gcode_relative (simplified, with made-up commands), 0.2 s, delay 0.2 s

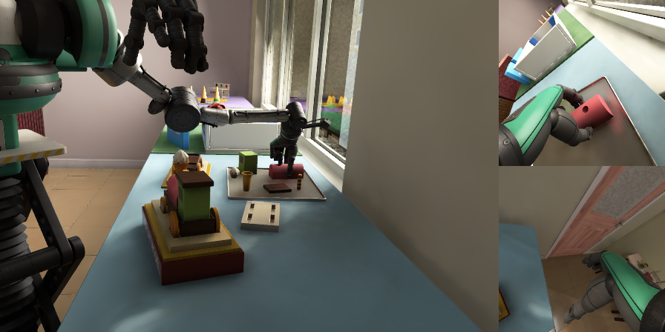R 484 52 1194, 0 0 -100, 100 0 0, 96, tips 15 -12 123, 21 106 124, 4 106 125, -13 107 122, -28 104 102. L 193 800 850, 0 0 -100, 76 -65 0, 43, tips 15 -19 124, 23 -77 125, 6 -77 125, -10 -40 63, -21 -39 57. Base. Camera 849 -244 1198, -59 76 -27, 78 62 5

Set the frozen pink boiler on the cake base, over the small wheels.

T2 G91 G1 X-1.4 Y-1.7 Z17.9 A-0.1 B0.1 C-4.2 S26.9
T2 M100 (ring) 0.0 0.0 -1.7
T2 M100 (little) -0.5 0.2 -1.5
